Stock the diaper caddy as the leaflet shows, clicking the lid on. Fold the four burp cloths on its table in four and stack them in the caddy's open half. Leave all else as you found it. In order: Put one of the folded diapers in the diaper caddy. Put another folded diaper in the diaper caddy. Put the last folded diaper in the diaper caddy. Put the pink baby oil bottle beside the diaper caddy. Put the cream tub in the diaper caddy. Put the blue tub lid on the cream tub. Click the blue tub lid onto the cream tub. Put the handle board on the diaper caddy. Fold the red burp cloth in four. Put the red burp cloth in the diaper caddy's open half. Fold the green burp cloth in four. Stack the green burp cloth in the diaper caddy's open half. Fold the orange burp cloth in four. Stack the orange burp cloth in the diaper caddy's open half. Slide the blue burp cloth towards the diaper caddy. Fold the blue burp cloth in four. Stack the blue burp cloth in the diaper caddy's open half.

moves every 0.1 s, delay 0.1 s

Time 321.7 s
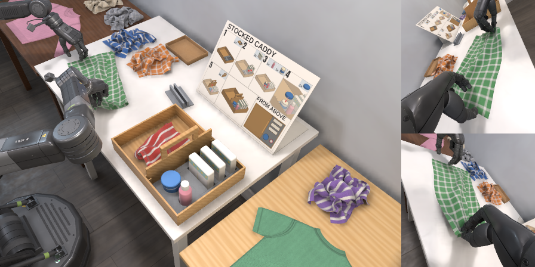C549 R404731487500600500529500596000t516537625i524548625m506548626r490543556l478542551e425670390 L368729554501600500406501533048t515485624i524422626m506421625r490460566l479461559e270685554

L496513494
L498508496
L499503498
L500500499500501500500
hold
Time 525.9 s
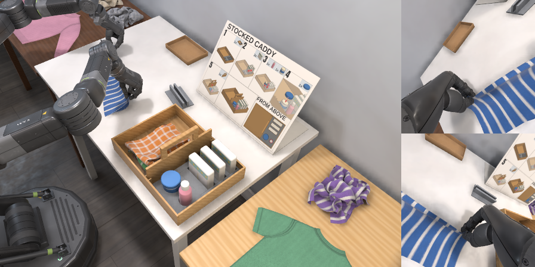C549 R435728494477597492592524532000t514538625i524547625m506551625r490543556l478542551e421666410 L408728570477597492409476468000t515460624i525451625m506451626r490457556l478458551e318686564

R512508503499500503500e499506508 L512507503499500502500
R511505503e499506508 L510504503500500502500
R509502502500500501500e499504506 L508502502
R506503500e500506504 L506502501
R504501500 L504501501500500500500
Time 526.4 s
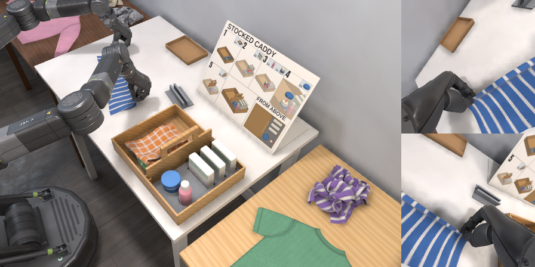C549 R441732496473596491590529532000t514538625i524547625m506551625r490543556l478542551e421670414 L413732572473596491410471468000t515460624i525452625m506451626r490457556l478458551e327685561

hold
L500499499
hold
R500499498
hold
Rt506535483i494485493m499484491r500500501 Lt505466482i493516492m498516490r500500501l500500501
Rt503518492i498498498m500496496r500498503l501499503 Lt503483492i497503497m499503495r500500503
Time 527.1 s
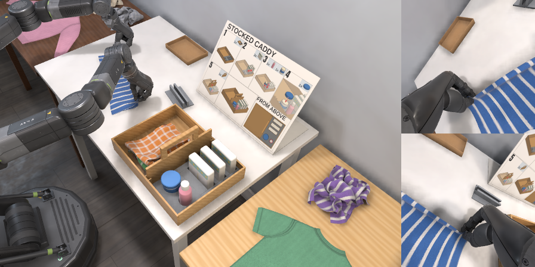C549 R442733497473596491590529532000t514538625i524547625m506551625r490543556l478542551e421671414 L415733573472596490410471468000t515460624i525451625m506451626r490457556l478458551e328685560

Rt502497499i501512501m501510500r500498505l501497505 Lt501505499i500487501m500488499r500504506l501502504
Rt501489500i500517502m501515501r500498508l500498504 Lt500513500i500483501m500483500r500504506l501503507
Rt501486501i500518501m500515501l500499503 Lt500517501i499484500m501484501r500502506
Rt500489501i499512500m500509501r500500504 Lt500512501i499491499m500491501r500500504
Rt500497500i499504499m500502500r500500502l501500502 Lt500504500i499498499m500498500r500499503l500500502
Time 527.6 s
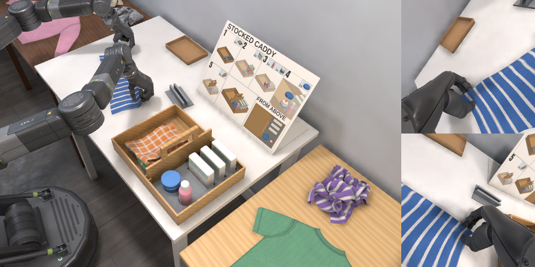C549 R442733497473596490590529532022t515528624i524565626m506566625r490540564l478539556e421671414 L415733573472596490410471468023t515472624i524434626m506433625r490460564l479461558e328685560

hold
Ri500499500r500500501l500500502 Lt500499500
Rl500500502 Lm500501500
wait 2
R501498500 L501498499
R503497500 L503497500
R505494501 L506494501
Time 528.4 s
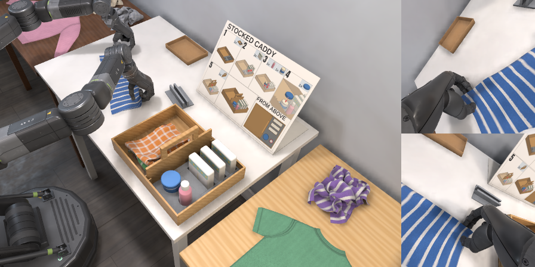C549 R442733497473596491590529532024t515527624i524567626m507567625r490540566l478539559e421671414 L415733573472596490410471468024t515473624i524434625m506434625r490460566l478461559e328685560

R508491502501499499500 L509490501500500499500
R509485503501499497500 L510484502501500497500
R509480503502498496500 L508479503502500496500
R505478504503496495500 L501476503502499495500
R500478504503493494500 L493476503502499494500
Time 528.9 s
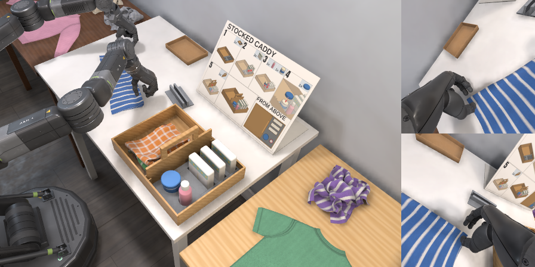C549 R446728499476597491591526533024t515527624i524567626m507567625r490540566l479539559e420669415 L419728575475597491409474468024t515473624i524434625m506434625r490460566l478461559e332683558

R494482505503489495500 L484477504502499494500
R491485506503485496500e500495494 L477479505502499495500
R488489507503483497500e500496494 L472482505502499496500
R487490507503482497500 L470484505501499497500
R486490507504481498500 L469484505501498497500
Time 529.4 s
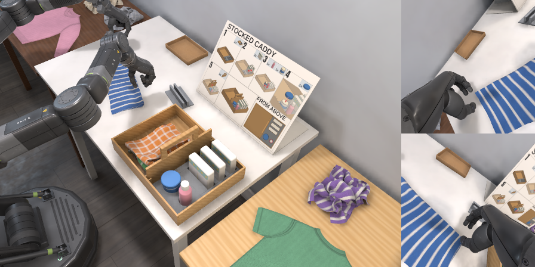C549 R445720502484598492585517550024t515527624i524567626m507567625r490540566l479539559e420666413 L413718577484599494408483466024t515473624i524434625m506434625r490460566l478461559e320681564

R486491507504481498500 L468485505501498497500
R486491507503481498500 L469484505501499497500
R486491507503481498500 L468483505501499497500
R486492506503481498500 L468484505501499497500
R486491506503481498500 L468483505501498497500
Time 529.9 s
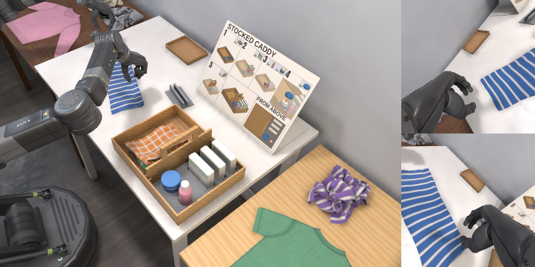C549 R437715506492599494561510578024t515527624i524567626m507567625r490540566l479539559e421667410 L396710581490599496408490463024t515473624i524434625m506434625r490460566l478461559e302681568

R486490507503481498500e501503501 L469484505501498498500
R486491507503481498500e500502502 L469484505501499498500e473499501
R486491507503481498500 L469484506501499497500
R486489507503482498500 L469483505501499497500
R487492505503483498500 L472486504501499498500
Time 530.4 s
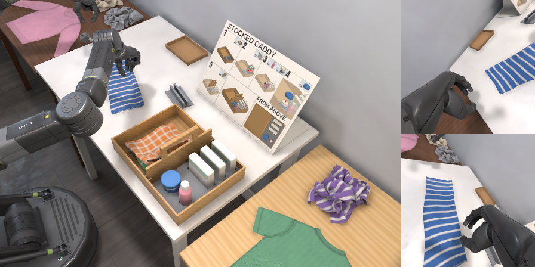C549 R431711511497600497532504595024t515527624i524567626m507567625r490540566l479539559e422668410 L380702584496600498408496460024t515473624i524434625m506434625r490460566l478461559e287681568

R490494504503486499500 L477488503501499498500
R494495503502490499500 L484491502501499498500
R496496501501493500500 L489494501
R497497500 L494496500
hold
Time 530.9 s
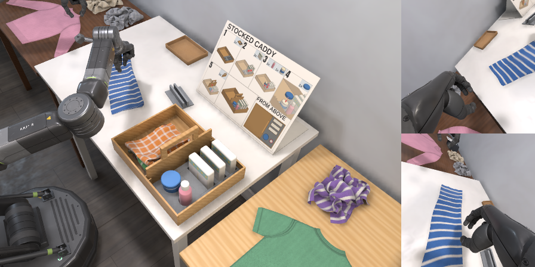C549 R426708513500600500510500600024t515527624i524567626m507567625r490540566l479539559e422671411 L370697586500600500409500458024t515473624i524434625m506434625r490460566l478461559e277682567

hold
hold
R498501500500499499500t500494500i500505500m500506500
R497504503500496499500t500489500i500511500m500511500
R495508507500493500500t500487500i500513500m500513500
R494510510501491500500
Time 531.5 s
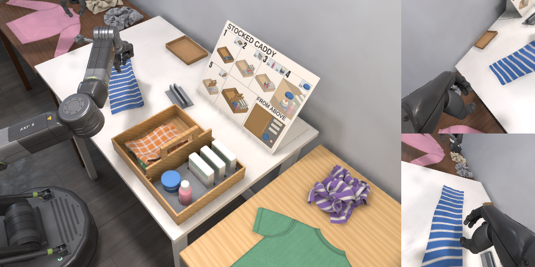C549 R425709514500600500507500600034t515522624i524571626m507572625r490540566l479539559e422672412 L369697586500600500409499459024t515473624i524434625m506434625r490460566l478461559e277682567

R491514514501488500500
R490516516501486500500
R489518517501485500500
R489518516501485500500e492514523
R490519515501487500500
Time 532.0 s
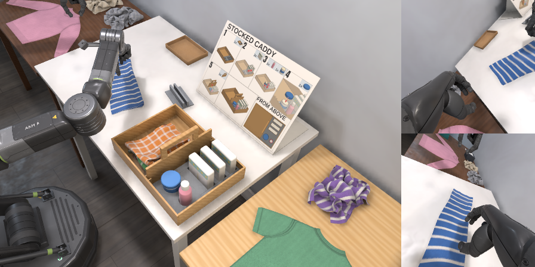C549 R422716521500600501488499599052t515514624i524580626m507580625r490540566l479539559e420679421 L369697586499600500409499459024t515473624i524434625m506434625r490460566l478461559e277682567

R492520513501489499500
R494522510500492499500
R495522508500494500500
R497521505
R498518502
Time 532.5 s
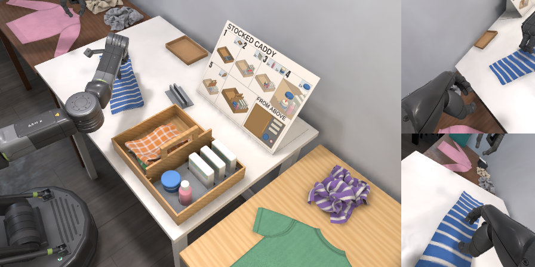C549 R417728529500600501468499595052t515514624i524580626m507581625r490540566l479539559e417687430 L369697586499600500409499459024t515473624i524434625m506434625r490460566l478461559e277682567

R499513500
R499508500
R499504499
hold
hold
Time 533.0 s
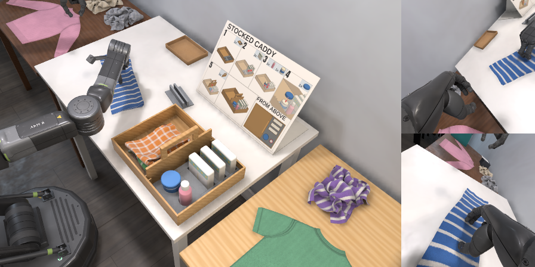C549 R417735530500600501467499594052t515514624i524580626m507581625r490540566l479539559e416691431 L369697586499600500409499459024t515473624i524434625m506434625r490460566l478461559e277682567

hold
R500499499
R500500499
R499501499
R499501499
R499502498500499500500
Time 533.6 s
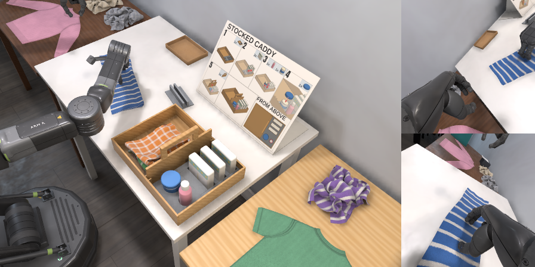C549 R417736530500600501467499594052t515514624i524580626m507581625r490540566l479539559e416691431 L369697586499600500409499459024t515473624i524434625m506434625r490460566l478461559e277682567

R500502498
hold
R499500499
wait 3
Rt500506500i500495500m500495500
hold
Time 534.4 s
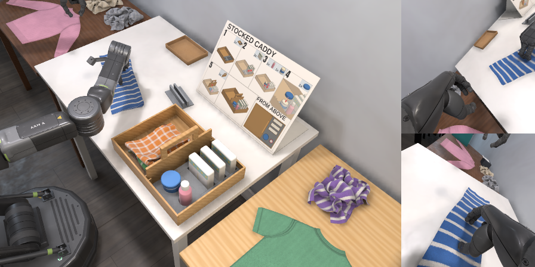C549 R417736530500600501466499594052t515513624i524580626m507580625r490540566l479539559e416692431 L369697586499600500409499459024t515473624i524434625m506434625r490460566l478461559e277682567

Rt500506500i500495500m500495500
Rt500505500i500494500m500495500
Ri500494500m500495500
Rt500504500i500494500m500495500
Rt500504500i500494500m500495500
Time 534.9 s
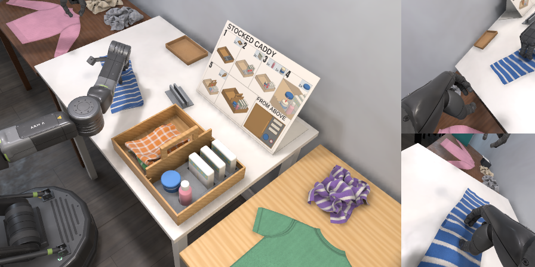C549 R417736530500600501466499594038t515519624i524572626m507573625r490540566l479539559e416692431 L369697586499600500409499459024t515473624i524434625m506434625r490460566l478461559e277682567

Rt500504500i500494500m500495500
Rt500504500i500493500m500495500
Rt500505500i500493500m500495500
Rt500505500i500493500m500495500
R500501498t500505500i500493499m500495500
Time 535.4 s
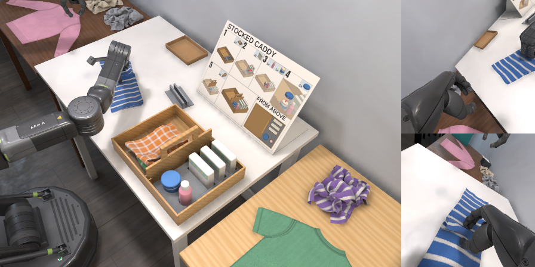C549 R417736530499600501466499594026t515523625i524564626m507565625r490540566l479539559e416692431 L369697586499600500409499459024t515473624i524434625m506434625r490460566l478461559e277682567

Rt500506500i500493499m500495500
Rt500506500i500493500m500495500
Rt500506500i500495500m500495500
Rt500506500i500494500m500495500
Rt500507500i500494499m500494500
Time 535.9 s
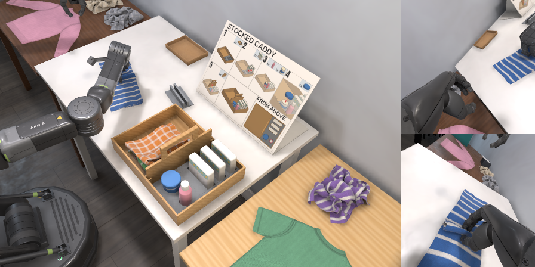C549 R417736530500600501466499594011t515530625i524554626m507558626r490540566l479539559e416692431 L369697586500600500409499459024t515473624i524434625m506434625r490460566l478461559e277682567

Rt500507500i500494499m500494500
Rt500508499m500494499
Rt500505499m500494500
Rt501512497i498495498m499496498 L500498499
Rt503527490i495489495m498489494r500500498l500500498
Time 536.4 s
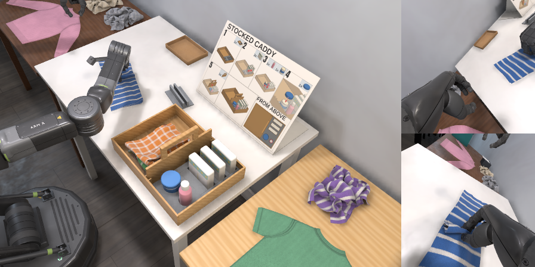C549 R417736530500600501466499594002t515533626i525548625m507551626r490540566l479539559e416692431 L369697586500600500409499459024t515473624i524434625m506434625r490460566l478461559e277682567

Rt505540481i493483492m498484489r500500497l501500497
Rt506543478i493482490m498482488
Rr500500497l501501497
Rr500500497
Ri492482491l500500498
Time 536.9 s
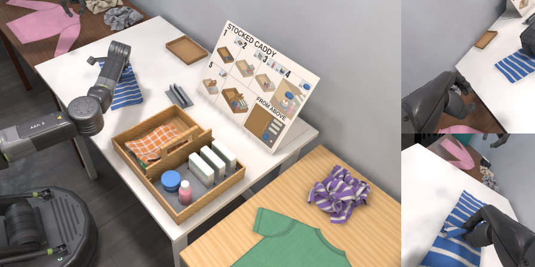C549 R417736530500600501466499594000t514535625i525548625m507552626r490540562l479540556e416692431 L369697586499600500409499459024t515473624i524434625m506434625r490460566l478461559e277682567

Rr500500497l500500498
Rl500500498
Rr500501497l500501498
Rl500501498
R499501498r500501498
R499499498l500501499
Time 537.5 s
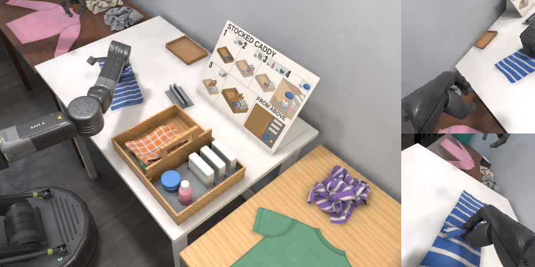C549 R417736530500600501466499594000t514535625i525547625m507552626r490541558l478541552e416692431 L369697586500600500409499459024t515473624i524434625m506434625r490460566l478461559e277682567

R500496498r499501499l500501499
R500490498
R500484498r500501499
R499479498r500502499e499486501
R499477498
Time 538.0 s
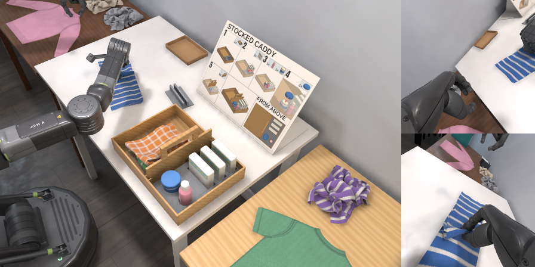C549 R417732530500600501466499594000t514535625i525547625m507552626r490542556l478542551e416690431 L369697586499600500409499459024t515473624i524434625m506434625r490460566l478461559e277682567

R499475499
R499476499
R499475498
R499476498
R500475498
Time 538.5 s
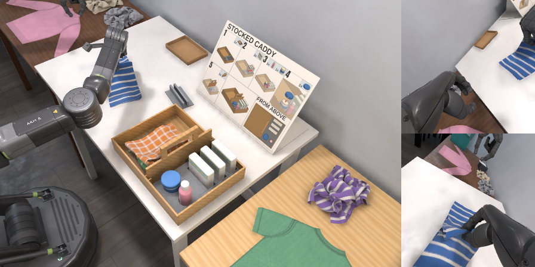C549 R417720530500600501466499594000t514535625i525547625m507552626r490543556l478542551e415684431 L369697587500600500409499459024t515473624i524434625m506434625r490460566l478461559e277682567

R500476498
R499476498
R499476498
R499476498499500499500e493483505
R499475498e492479505
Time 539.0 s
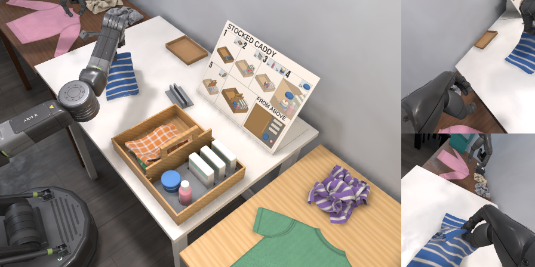C549 R417708529500600501466499594000t514535625i525547625m507552626r490543556l478542551e414678432 L369697586499600500409499459024t515473624i524434625m506434625r490460566l478461559e277682567

R499475498e492481504
R499475498e492485506
R500476497e492486505
R501477496500501500500
R502478494500502500500
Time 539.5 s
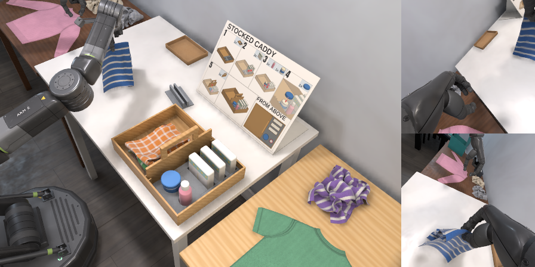C549 R417697529500600500466500594000t514535625i525547625m507552626r490543556l478542551e411669434 L369697586500600500409499459024t515473624i524434625m506434625r490460566l478461559e277682567

R503479492500503500500
R505479489500504500500
R506479487500505500500
R506480486500505500500
R505481486500505500500
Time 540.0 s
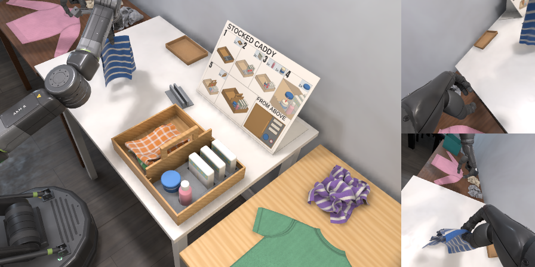C549 R419686525500600500473500596000t514535625i525547625m507552626r490543556l478542551e410663431 L369697586499600499409499459024t515473624i524434625m506434625r490460566l478461559e277682567

R505483488500505500500
R504486490500504500500
R504489492
R502493494500502500500
R501496496
